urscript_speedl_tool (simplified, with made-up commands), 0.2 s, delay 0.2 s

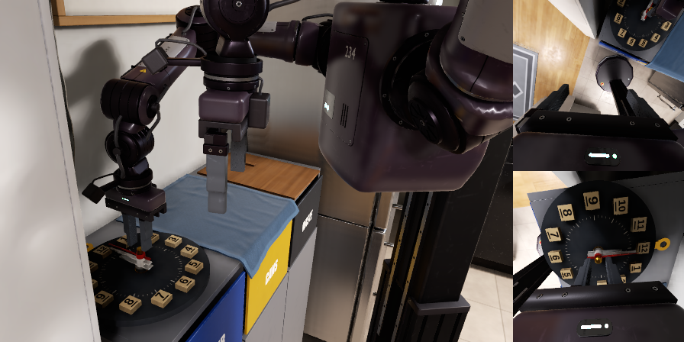R -212 450 645, 0 100 0, -89 0 45, 26. L -25 211 445, 0 100 0, 15 0 99, 110. Base. Camera 553, 2 40 91, 100 -5 0

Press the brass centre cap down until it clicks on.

right: speedl(in_tool([-0.004, 0.001, 0.020, 0.00, 0.00, 0.00]), a=5)
right: rq_move(240)
left: speedl(in_tool([0.000, 0.000, 0.000, 0.00, 0.00, 0.00]), a=5)
left: rq_move(0)
set_base([0.000, 0.000, 0.00])
